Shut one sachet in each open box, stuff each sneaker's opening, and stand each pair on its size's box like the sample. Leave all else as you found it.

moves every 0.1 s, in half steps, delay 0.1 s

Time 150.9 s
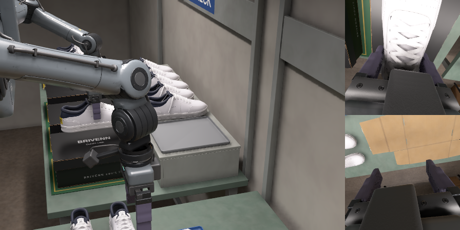C525 R482645443500600500528500404094e423546409 L420694666500600500531500405074e361586683

L497546417
L498544452
L500538486498502501520
L501524502
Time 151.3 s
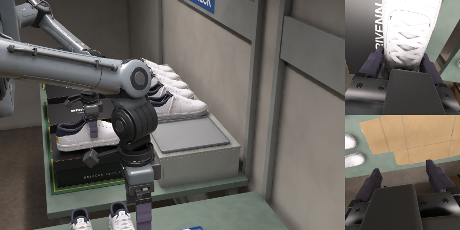C525 R482644442500600500528500404094e423546409 L419704651500600500530500405074e370590682

L501508502
hold
L500500500
hold
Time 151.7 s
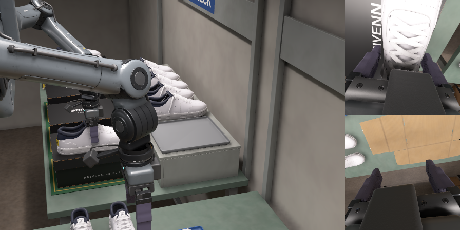C525 R482645443500600500528500404094e423546409 L419706651500600500530500405094e370590682

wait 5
L498500501
hold
hold
hold
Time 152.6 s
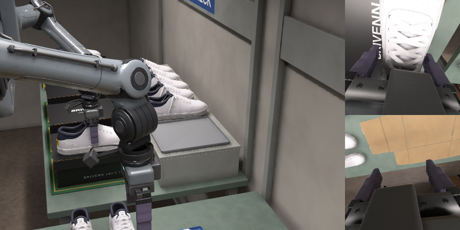C525 R482645443500600500528500404094e423546409 L419706651500600500530500405094e370591682

L500478500
L500452500
L499432503
L500422500
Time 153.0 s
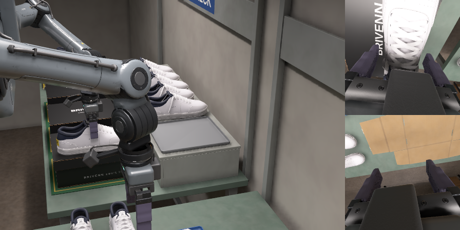C525 R482645443500600500528500404094e423546409 L419697651500600500530500405094e365588683

L500420500
L500426500
L500442500
L500462500
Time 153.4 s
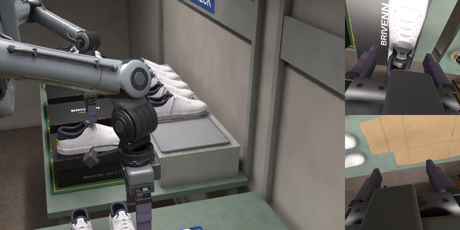C525 R482645443500600500528500404094e423546409 L419681651500600500530500405094e360584683

L500482500
hold
L500500500
L500500500
hold
B502504500
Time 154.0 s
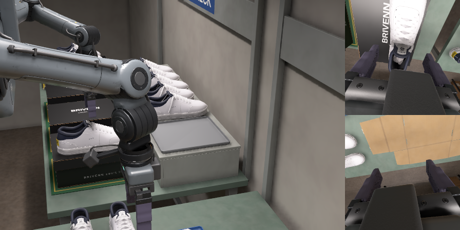C525 R482645443500600500528500404094e423546409 L419679651500600500530500405094e359584683

B505510500
B509518500
B512525500
B515531500
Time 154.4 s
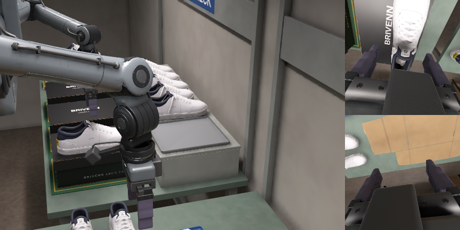C525 R483644449500600500528500404094e424546417 L420679657500600500530500405094e361584691

B518536500
B521542500
B524547500
B526552500
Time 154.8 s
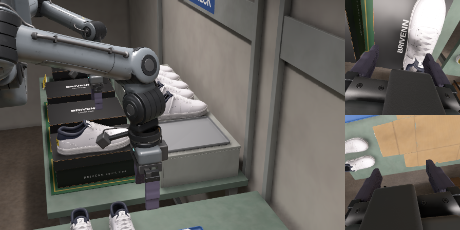C525 R486644467500600500528500404094e428546437 L423679676500600500530500405094e364584711

B527556499
B529559499
B530560500
B531562500
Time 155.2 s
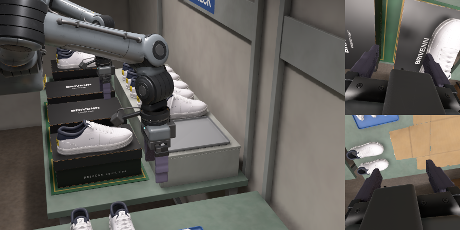C525 R491645495500600500528500404094e432546465 L428679704500600500530500404094e369584739

B531563500
B531562500
B530561500
B529559500
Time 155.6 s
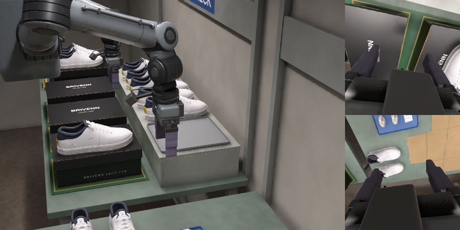C525 R496645525500600500528500404094e438546495 L434679734500600500530500404094e374584770

B528557500
B526553500
B524549499
B522544499
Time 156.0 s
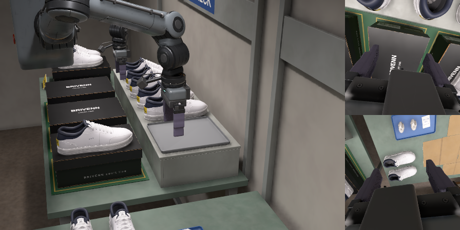C525 R501645553500600500528500404094e442546521 L438679761500600500530500404094e379584796

B520539500
B517534500
B513527500
B510520500
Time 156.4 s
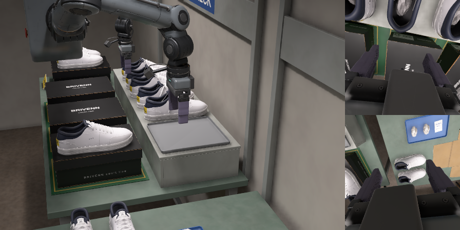C525 R504645571500600500528500404094e445546538 L442679780500600500529500404094e382584813

B507513500
B503506500
hold
hold
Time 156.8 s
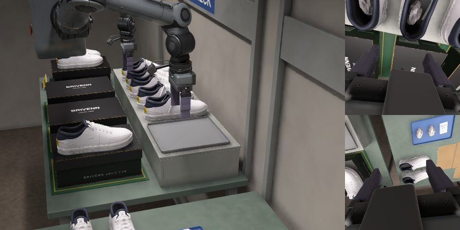C525 R505645576500600500528500404094e446546542 L443679785500600500529500404094e383584817

hold
hold
L506500527
L510502557500502500500
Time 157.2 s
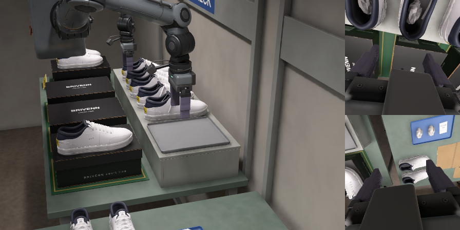C525 R505645576500600500528500404094e446546542 L443679785500600500529500404094e382584817

L514502579
L517504591500502500500
L518504600500504500500
L519502601
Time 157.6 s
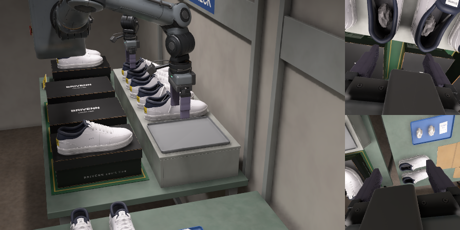C525 R505645576500600500528500404094e446546542 L446680804500600499528500404094e380584817

L518502600502502499500
L518504600502502499500
L518504600502502499500e530494502
L520502599502504499500e538492500
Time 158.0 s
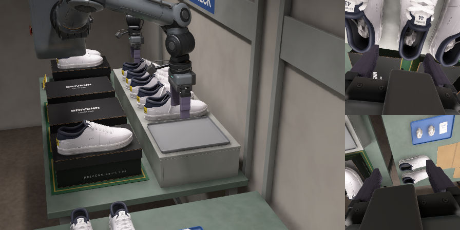C525 R505645576500600500528500404094e446546542 L450681826500600499526499403094e384584817

L520502594
L515504587501502502500
L513502570
L511500550502502499500
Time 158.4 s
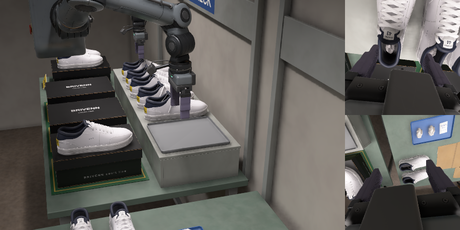C525 R505645576500600500528500404094e446546542 L454681846500600499524500403094e395584816

L503502527
hold
hold
hold
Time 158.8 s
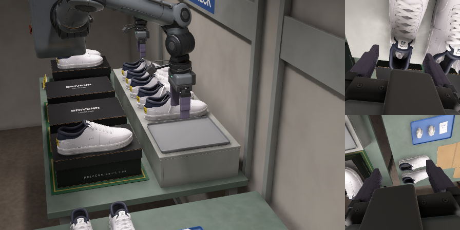C525 R505645576500600500528500404094e446545542 L455681851500600500523500403094e397584816

L515526505500498500500
L529556508
L529580505
L518590505
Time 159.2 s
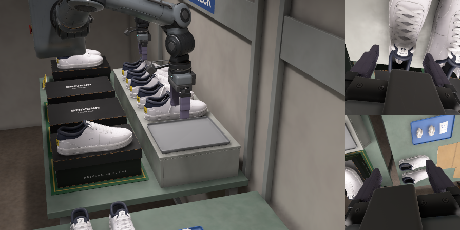C525 R505645576500600500528500404094e446545542 L459689852500600500524500403094e406589813

L507576503e539536487
L503552501500498500467
L501526502
L500512500502500499500
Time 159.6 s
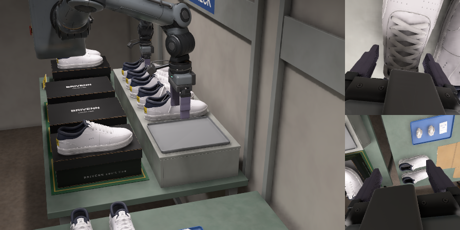C525 R505645576500600500528500404094e446546542 L461704852500600499524499403094e412596811

hold
hold
hold
hold
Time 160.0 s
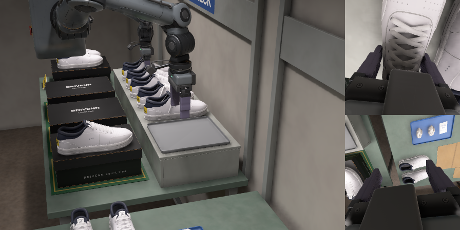C525 R505645576500600500528500404094e446546542 L461705852500600500524500403076e412596811

hold
hold
hold
L500476500
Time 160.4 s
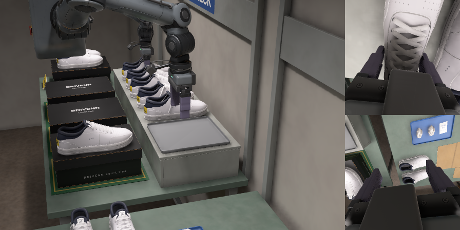C525 R505645576500600500528500404094e446546542 L461705852500600500524500403072e412596811

L500454500
L502448503
L501456502
L500474500
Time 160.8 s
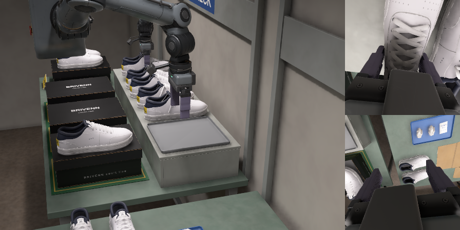C525 R505645576500600500528500404094e446546542 L461696852500600500524500403072e408591813

hold
hold
hold
B500499501
B499494507
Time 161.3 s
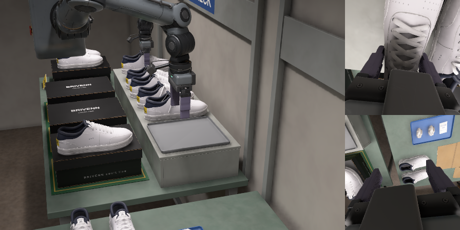C525 R505645576500600500528500404094e446546542 L460695852500600500524500403072e408590813

B497484520
B495473535
B493462548
B492454557
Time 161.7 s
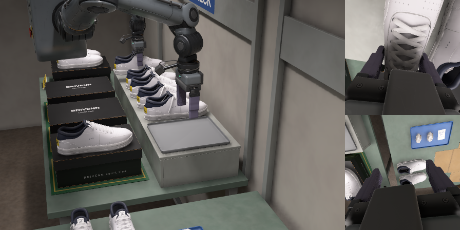C525 R515645577500600500537500407094e459546537 L444695847500600500534500406072e395590803

B492448565
B492445570
B491444572
B491445569
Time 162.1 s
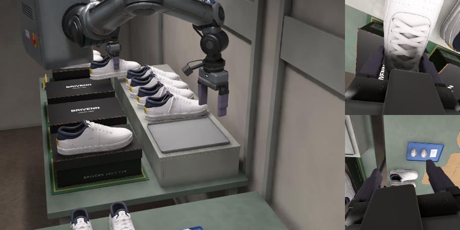C525 R536645580500600500556500417094e490546530 L409695830500600500552500415072e371590777

B492448565
B493455558
B494463548
B495472536
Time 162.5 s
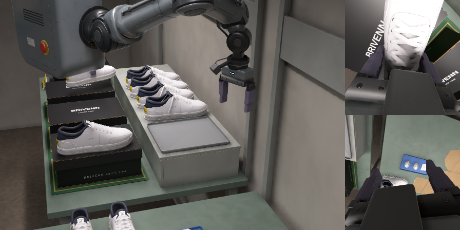C525 R553645587500600500570500429094e516546530 L384695810500600500567500426072e355590751

B497483522
hold
hold
hold
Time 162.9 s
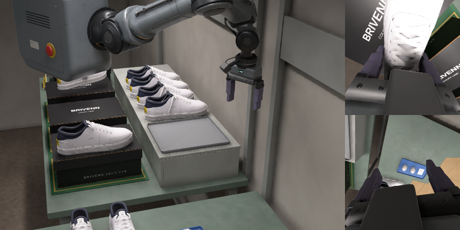C525 R556645589500600500573500431094e522546530 L379695806500600500570500428072e353590745

hold
hold
hold
L506498475500508500500
